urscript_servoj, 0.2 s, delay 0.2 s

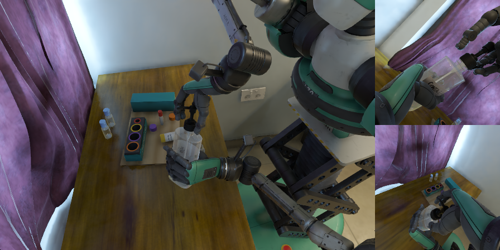R joints 132 15 -105 109 91 -101 165, 450 -6 1062, 31 18 -93, 34 -94 -7, 53, tips 15 13 124, 24 80 126, 7 82 125, -10 41 61, -22 40 56. L joints 40 38 -76 113 112 59 0, 505 -14 959, 63 -77 5, -72 -61 -32, 13, tips 14 -23 123, 27 -58 128, 4 -44 124, -13 -48 122, -28 -63 109. Torso joints 238. Base. Camera 548 428 1508, -15 -68 -72, -96 27 -6
servoj([2.2952, 0.2549, -1.8242, 1.8990, 1.5839, -1.7595, 2.8727]) # right
rq_move(115) # right
set_thumb([0.015, 0.013, 0.124]) # right
set_index([0.024, 0.080, 0.126]) # right
set_middle([0.007, 0.082, 0.125]) # right
set_ring([-0.010, 0.041, 0.061]) # right
set_little([-0.022, 0.040, 0.056]) # right
servoj([0.7047, 0.6577, -1.3252, 1.9744, 1.9604, 1.0327, -0.0031]) # left
rq_move(221) # left
set_thumb([0.014, -0.023, 0.123]) # left
set_index([0.027, -0.058, 0.128]) # left
set_middle([0.004, -0.044, 0.124]) # left
set_ring([-0.013, -0.048, 0.122]) # left
set_little([-0.028, -0.063, 0.109]) # left
set_torso([0.238])
set_base([0.000, 0.000, 0.0000])

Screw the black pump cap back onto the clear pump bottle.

servoj([2.3027, 0.2607, -1.8166, 1.9032, 1.5921, -1.7668, 2.8688]) # right
set_middle([0.007, 0.080, 0.125]) # right
set_ring([-0.010, 0.040, 0.065]) # right
set_little([-0.021, 0.040, 0.060]) # right
servoj([0.7053, 0.6580, -1.3250, 1.9756, 1.9618, 1.0331, -0.0054]) # left
rq_move(255) # left
set_thumb([0.015, -0.048, 0.117]) # left
set_index([0.019, -0.036, 0.119]) # left
set_middle([0.005, -0.039, 0.121]) # left
set_ring([-0.012, -0.045, 0.121]) # left
set_little([-0.028, -0.064, 0.109]) # left
